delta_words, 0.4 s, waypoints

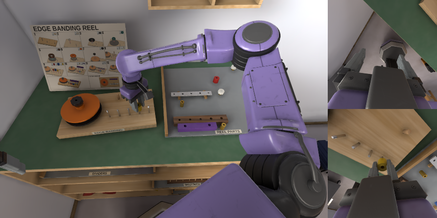R -105 499 404, 0 100 0, 61 0 79, 27. L -433 432 104, 0 100 0, 85 0 52, 94. Base. Head -31 52. Camera 1382, 0 79 61, 100 0 0

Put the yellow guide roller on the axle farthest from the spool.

R down 12 tipaway 0 close 27 L right 0 B500500500 E499500
